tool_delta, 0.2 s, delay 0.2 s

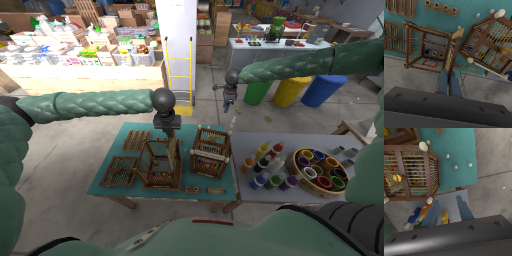R 208 527 617, 0 100 0, 4 0 100, 40. L -103 491 376, -1 100 1, 100 1 -4, 5. Base. Head -7 49. Camera 1678, 0 76 65, 100 0 0

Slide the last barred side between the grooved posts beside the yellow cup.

R500500500 L500500507500500500495 B500500500 E501500
